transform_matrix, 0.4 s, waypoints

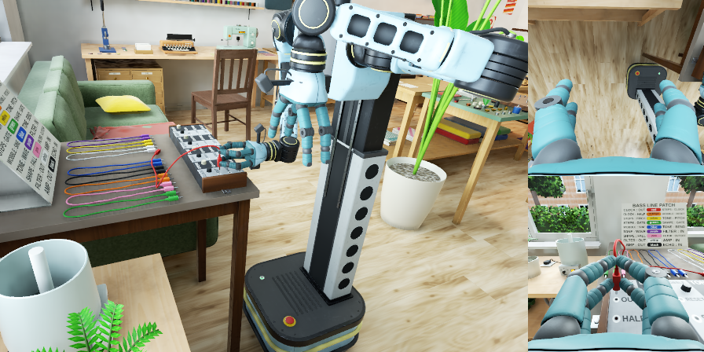R 375 -10 101, 100 0 1, 0 -100 0, 0, tips 19 -6 132, 19 7 132, -19 11 131, -19 -10 131. L 368 363 291, 0 0 -100, 0 -100 0, 112, tips 19 66 131, 19 -66 131, -19 -66 131, -19 66 131. Base. Camera 699 867 525, -42 -79 -46, -90 43 8
right matrix: -0.007 -0.001 1.000 0.375 0.001 -1.000 -0.001 -0.010 1.000 0.001 0.007 0.101; gripper: 0.000; thumb: 0.019 -0.006 0.132; index: 0.019 0.007 0.132; middle: -0.019 0.011 0.131; ring: -0.019 -0.010 0.131
left matrix: 1.000 0.000 -0.002 0.368 0.000 -1.000 -0.001 0.363 -0.002 0.001 -1.000 0.291; gripper: 0.112; thumb: 0.019 0.066 0.131; index: 0.019 -0.066 0.131; middle: -0.019 -0.066 0.131; ring: -0.019 0.066 0.131
base: 0.000 0.000 0.000

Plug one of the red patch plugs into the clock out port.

right matrix: -0.022 -0.001 1.000 0.373 0.011 -1.000 -0.001 -0.010 1.000 0.011 0.022 0.089; thumb: 0.018 0.017 0.119; index: 0.019 -0.026 0.110; middle: -0.019 -0.020 0.112; ring: -0.019 0.021 0.112
left matrix: 1.000 0.000 -0.001 0.368 0.000 -1.000 0.000 0.363 -0.001 0.000 -1.000 0.291
